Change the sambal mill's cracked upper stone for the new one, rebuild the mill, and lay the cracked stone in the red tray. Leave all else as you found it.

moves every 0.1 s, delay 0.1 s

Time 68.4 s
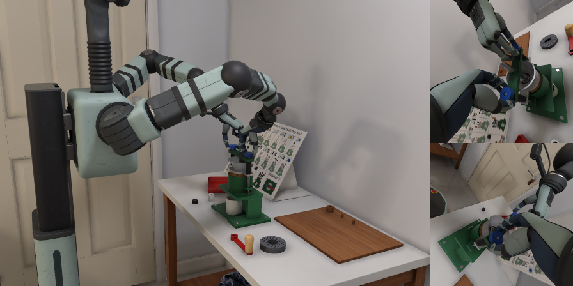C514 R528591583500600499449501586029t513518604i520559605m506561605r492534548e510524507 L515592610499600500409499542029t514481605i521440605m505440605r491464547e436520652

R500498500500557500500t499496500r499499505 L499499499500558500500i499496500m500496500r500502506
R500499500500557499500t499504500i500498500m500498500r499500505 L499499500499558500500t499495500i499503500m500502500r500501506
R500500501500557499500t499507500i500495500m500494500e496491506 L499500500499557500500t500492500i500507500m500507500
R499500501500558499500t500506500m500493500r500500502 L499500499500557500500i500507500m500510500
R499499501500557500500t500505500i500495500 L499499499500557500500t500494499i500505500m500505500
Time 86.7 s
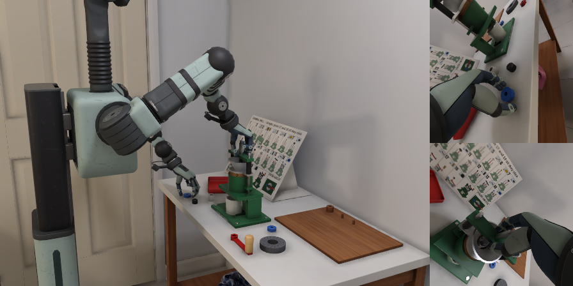C514 R522595597500600501591500542024t513520605i520557605m506557606r492534555e500516527 L471649638505600496407506535041t512488604i520434606m505433605r492466555e399554672

R499498498t502519494i499492497m499489496 L499497499
R499489498 L499488499
R500477498i499492498r500500498 L500476499
R499463498r500500498e492486494 L501462499
R501454497t501517495r500500498e491483492 L502453500500499500500t500498500i500502500m500502500
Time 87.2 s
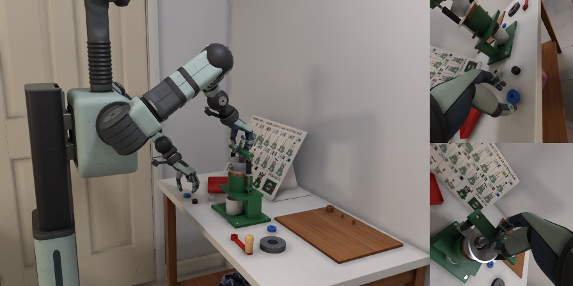C514 R522589597500600501591500542021t513523604i520556605m505556605r492534552e498514526 L471643639505600496407506535041t512488604i520434606m505433605r492466555e395553672

R510458491e494485486 L505449502500495500500t500495500i500505500m500505500
R522468483r500500498e500491481 L509448503500492501500i500505500m500505500
R534485475e508500476 L513449505500490502500t500498500i500501500m500501500
R541499470e513507474 L516449505500490502500t501492499i500504499m500504499r500500499
R543506467m500491497r500501498e515510474 L516450505500489501500t500498500i500501500m500501500r500500501
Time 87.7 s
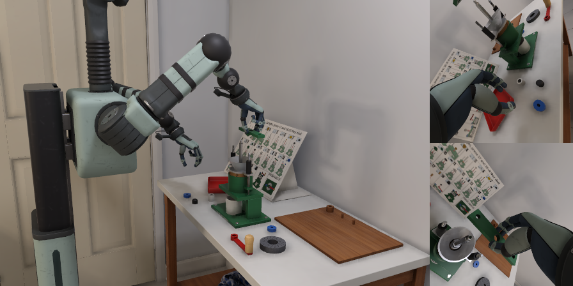C514 R532574589500600501591500542021t513523604i519556605m505556605r492534549e497508517 L476616641505600497403505524033t512484604i520438606m505438605r492466555e387548670

R542506467e514511475 L515450505500489501500t500496499i500504499m500503499r500500499e512477498
R542505468500500499500 L517450502501488501500t500502500i500499500m500500501r500500501e518473497
R542506468 L521453497501488501500e526465493
R542509468r500501499 L526458487500487501500t500502501
R541513468 L531465478500486501500
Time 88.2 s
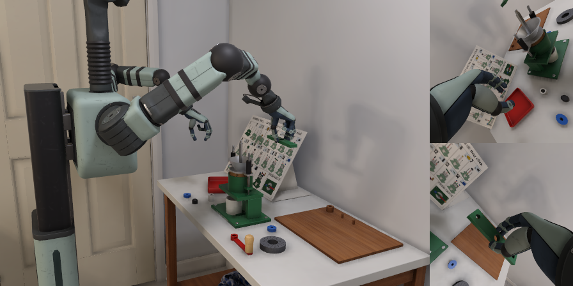C514 R555577573500600500591500542021t513523604i519556605m506556605r492535547e504513503 L486591642503600498400503503029t513481604i520440605m505440606r492466556e395534668

R537522472 L533476469501486501500m500500499
R530532476 L534486464501487501500
R520542484 L533494460500488501500
R510548491 L532499459500489501500e556480464
R503552496 L531500459500489500500e554486462
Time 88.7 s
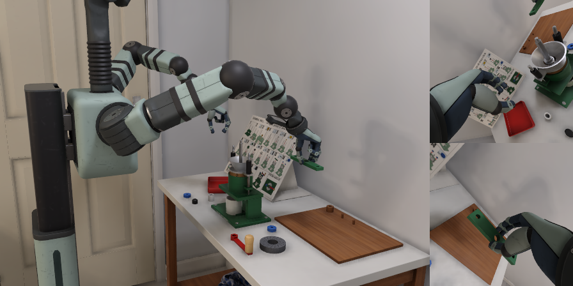C514 R571594561500600500591500542021t513523604i519556605m506556605r492536547e509523497 L504582625501600499402501479030t513482605i520439605m505440605r492466556e420513655

R500552499501500500500 L528501463500490500500
R498552500 L520506472500493500500
R498552500e509534506 L511510483500496500500
R498552501 L504507494
R498550501
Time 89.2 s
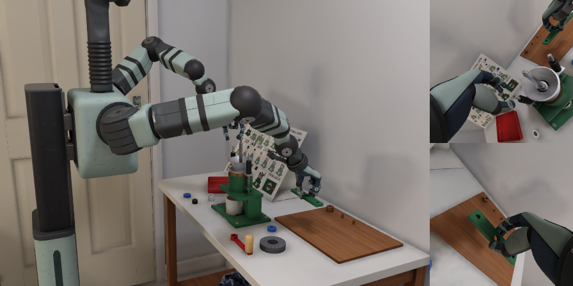C514 R572622560499600501591500542021t513523604i519556605m506556605r492536547e515538498 L515585610500600500406500466030t513482605i520439605m505440605r492466556e441509638

R498543501
R498535500 L498499501500500500500
R498528499
R498522499
R499512500
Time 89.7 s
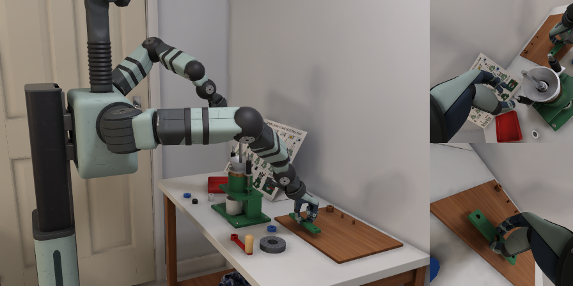C514 R572643560500600501591500542021t513523604i519556605m506556605r492536547e517551503 L515585610500600500406500466030t513482605i520439605m505440605r492466556e442509638

hold
hold
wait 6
R498498501
hold
L498500501
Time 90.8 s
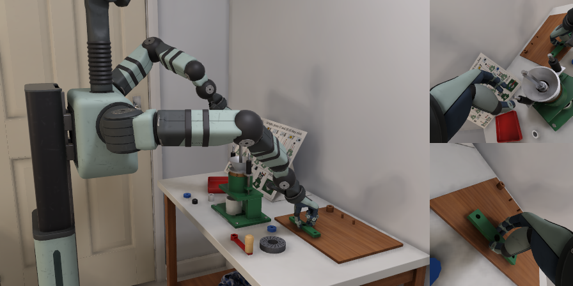C514 R572645561500600501591500542021t513523604i519556605m506556605r492536547e517554504 L515585610500600500406500466030t513482605i520439605m505440605r492466556e442509638

R499499500
hold
R499500500 L499501499
R499502500500500499500 L498507498
R498505500 L498515497
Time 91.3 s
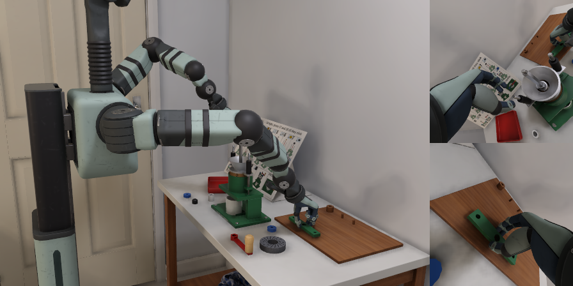C514 R572645561500600501591500542021t513523604i519556605m506556605r492536547e517554504 L515586610500600500406500466030t513482605i520439605m505440605r492466556e441509638

R498507500499500499500 L498524498
R499507500499500498500t500513497i500494499m499493498 L498529499t500498500i500501500m500501500
R498505499499501499500t500504499i500498499m500498499 L499526500t500494500i500504500m500504500
R498505499t501500500i500501500m500501500 L500519501
Rt500499500 L500510501t500495500i500504500m500504500
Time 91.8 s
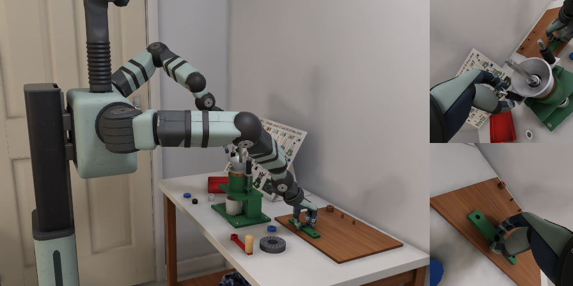C514 R572647561502600500591498542022t513522604i520557605m505556605r492536547e517555505 L514597609500600500406500466026t513480605i520441605m505441605r492466556e446514638

Ri500501500m500501500 L500503500500501500500t500495500i500504500m500504500
R498505498500499500500t501499500i500501500m500501500 L499500499500500500500t500495500i500504500m500504500
Rt501497500i500503500m500503500 L499499500500499500500t500495500i500504500m500504500
Rt501492500i500507500m500509500r500499503 Lt500495500i500504500m500504500
Rt500490501m500509500r500498505 Lt500498499i500501500m501500500
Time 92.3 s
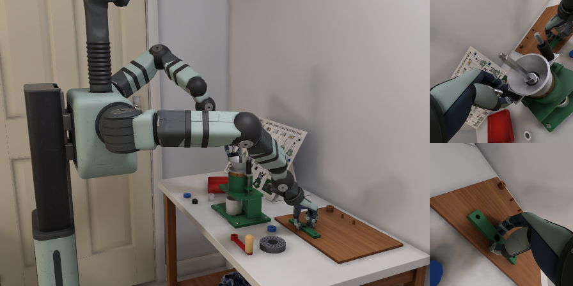C514 R572647561502600500591498542025t513521604i520559605m505558605r492536547e517555505 L514600610500600500406500466014t513473605i520446605m505447605r492466556e447515638

Rt500489501i500506500m500509500r500498505 Lt501491497i499503499m500503499r500500499
Rt500489501i500504500r500499505 Lt501484494i499506498m500506497r500500497
Rt500489501i500501500m500502500r500500504 Lt502481493i499509497m499509496
Rt500489501i500499500m500498500
Rt500489501m500497500 Lr500500498
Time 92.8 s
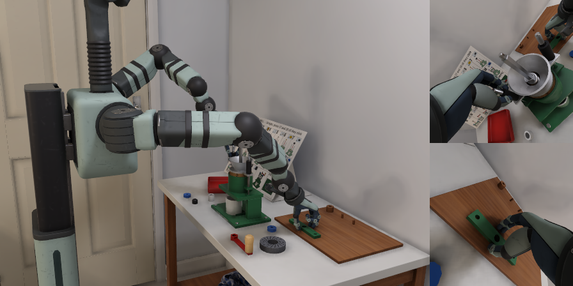C514 R572647561502600500591498542038t513517604i520566605m505568605r492534554e517555505 L514600610500600500406500466010t513471604i520447605m505448605r492466554e447515638

Rm500497500r500500501 Li498509497r500500498
L500499499r500500498
Rt499491501 L501499499
Rt499492501 Lr500500498
hold
